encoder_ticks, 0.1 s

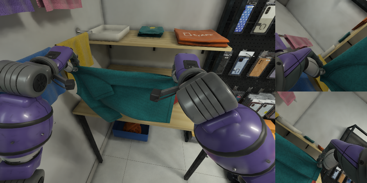R joints 66 17 -42 132 -11 -94 42, 535 -52 1152, 67 1 -74, 74 1 67, 0, tips 14 36 124, 22 50 126, 4 49 126, -13 47 121. L joints 44 25 11 134 10 -80 9, 531 325 1152, 64 21 -74, -74 -8 -67, 0, tips 17 -41 124, 20 -57 125, 6 -51 127, -12 -48 122. Torso joints 461. Base. Head 10 38. Camera 158 15 1361, 78 14 -62, 17 -98 0
2798,2247,1575,3548,1919,980,2529,0,14,36,124,22,50,126,4,49,126,-13,47,121,2549,2329,2168,3576,2163,1142,2151,0,17,-41,124,20,-57,125,6,-51,127,-12,-48,122,461,0,0,2048,2162,2480

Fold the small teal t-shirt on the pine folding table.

2797,2247,1576,3548,1919,981,2529,0,19,69,110,18,29,115,5,40,121,-13,47,121,2549,2329,2169,3575,2163,1143,2151,0,19,-71,109,20,-43,119,5,-38,120,-12,-48,122,461,0,0,2048,2162,2480
